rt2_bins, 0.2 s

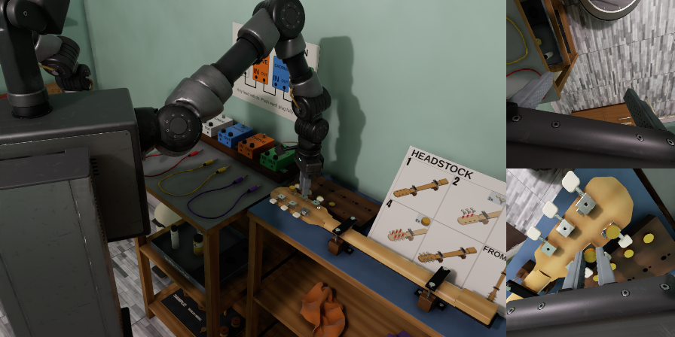R 187 -654 105, 0 0 -100, 99 -12 0, 18. L 454 -52 211, 0 0 -100, 0 100 0, 110. Base. Camera -745 -138 829, 79 -30 -53, -33 -94 3

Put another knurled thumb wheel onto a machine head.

0 128 128 126 128 128 128 255 128 128 128 128 128 128 0 128 128 128
